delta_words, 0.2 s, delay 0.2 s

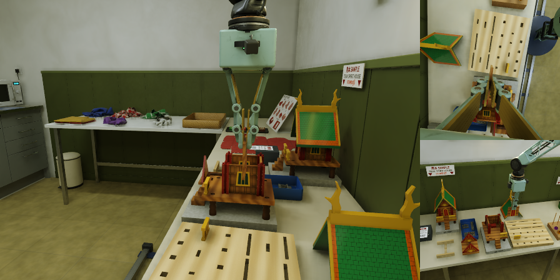R 85 146 626, 0 100 -1, -98 0 18, 4. Camera 427, 0 23 97, 100 0 0

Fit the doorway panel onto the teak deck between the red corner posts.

R left 20 up 25 away 99 ccw 1 tipleft 1 close 4
